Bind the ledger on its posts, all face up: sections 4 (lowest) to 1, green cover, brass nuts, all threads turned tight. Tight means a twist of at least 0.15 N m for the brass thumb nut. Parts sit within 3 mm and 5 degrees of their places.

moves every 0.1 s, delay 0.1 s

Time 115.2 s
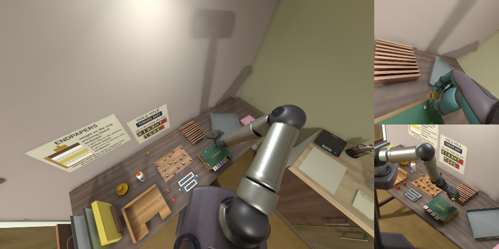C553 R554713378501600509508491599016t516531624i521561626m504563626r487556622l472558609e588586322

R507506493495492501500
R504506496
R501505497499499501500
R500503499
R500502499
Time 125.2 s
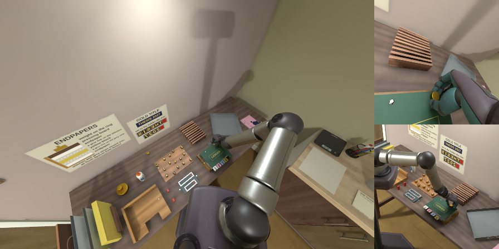C552 R556727376498600500500500600017t514529624i521561625m504561625r487556622l473558609e590596325

R500499501500563498500
R500500500500563499500e464513518
R500499500499563499500
R500500500499563500500
R500499500499563500500e491529509
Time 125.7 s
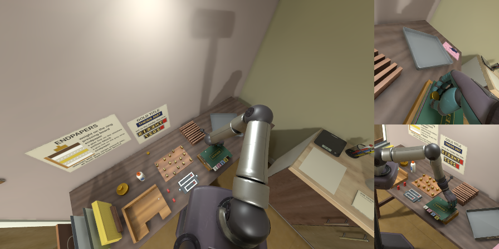C553 R557727376500600501584500555017t514529625i521561625m504561625r487556622l473558609e571599334

R500499499500563500500t504517495
R500500499500563501500
R500500499500563501500
R500499499500563501500
R500499499500564501500
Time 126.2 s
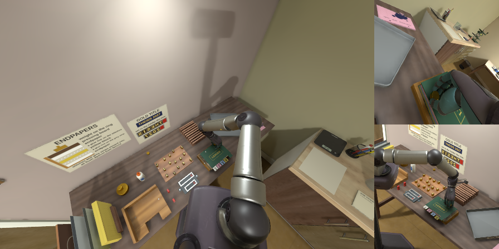C553 R557727376501600501592500461017t515530624i521562625m504562625r487556622l473558609e568612337

R500499499500564501500
R501499499500563501500
R501499499500562501500
R501499499500562501500
R500499498500562501500
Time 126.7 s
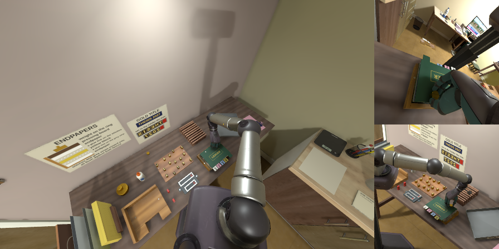C553 R557727375500600500517500401016t516531624i521563625m504562625r487556622l473558609e574624335

R500499498500562500500
R500499498500562500500e549506473
R500499498500560500500t501511497i499493498m500495498e555508464
R500498499500549501500t500504499i500498499m500498499
R500497499500534501500t500499500i500501500m500501500r500501500l500501500
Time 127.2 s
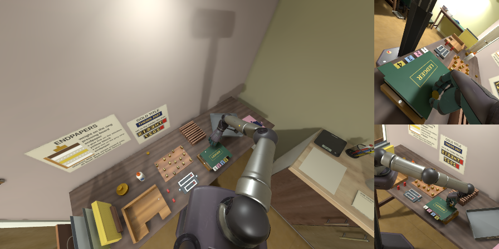C553 R557728375501600500428500431017t516531624i521563625m504562625r487556622l473558609e593628325

R499497499500518500500t500497500i500503500m500503500r500504500l500504500
Rt500495500i500505500m500505500r500506500l500506500
Rt500493500i500507500m500507500r500513500l500512500
Rt499495500i500504500
Rt499498500l500508500
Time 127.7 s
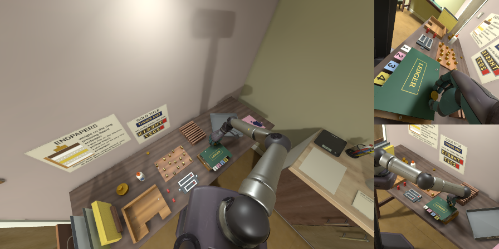C553 R556727375500600499410500456027t516526625i521568625m503567626r487563622l473565609e601628320

R501499499500499500500
R501498499500492500500
R500497499501482500500
R500498499501465500500
R500499499500450500500
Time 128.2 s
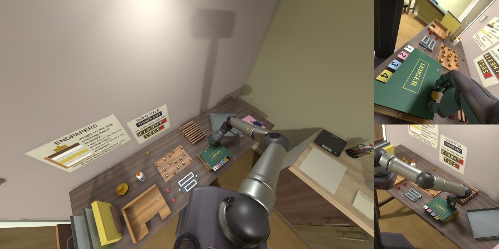C553 R557726375500600500414500448032t515523625i521570625m503570626r487570622l472572609e599628321

R500499500500441500500
R499499500500437500500
R499499500500437500500
R500499500499437499500
R500499500500437499500
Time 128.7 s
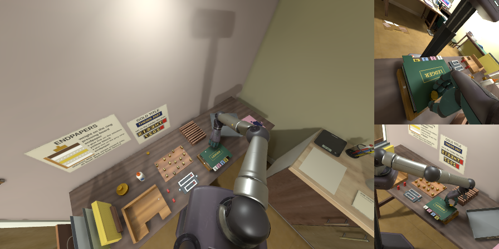C553 R557726375499600501485501401032t515523625i521570625m503570626r487570622l472572609e582629332

R500499500500436499500
R500499499500436499500
R500499499500437499500
R499499499500438500500
R500499499500438500500
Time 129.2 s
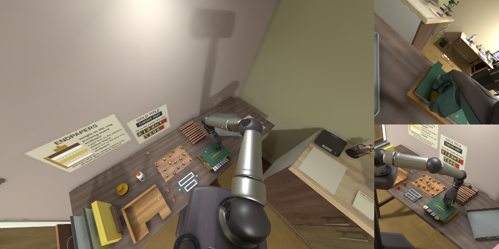C553 R557726376500600500575500434032t515523625i521570625m503570626r487570622l472572609e574619336

R500499499500438500500
R500499499500438500500
R499499499500438500500
R499499498501437500500
R499499498501437500500e518475487
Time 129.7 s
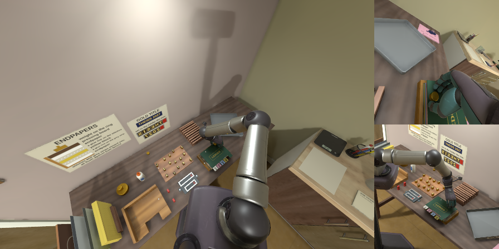C553 R556726376500600500596500526032t515523625i521570625m503570626r487570622l472572609e575605334

R500499498500438500500
R500499498500438500500e529485482
R500499498500438501500
R500499498501438501500
R501499498501438501500e552507468
